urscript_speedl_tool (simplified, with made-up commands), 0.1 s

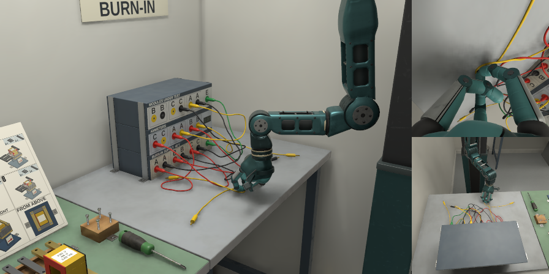R 110 582 1147, -32 84 44, -50 -54 68, 11, tips 0 29 106, 6 3 147, -5 3 146. Base. Camera 1441, 0 34 94, 100 1 0

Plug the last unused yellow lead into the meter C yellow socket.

speedl(in_tool([0.005, -0.074, -0.048, -0.01, -0.33, 0.49]), a=5)
rq_move(222)
set_thumb([0.000, 0.000, 0.000])
set_index([0.000, 0.000, 0.000])
set_middle([0.000, 0.000, 0.000])
set_base([0.000, 0.000, 0.00])
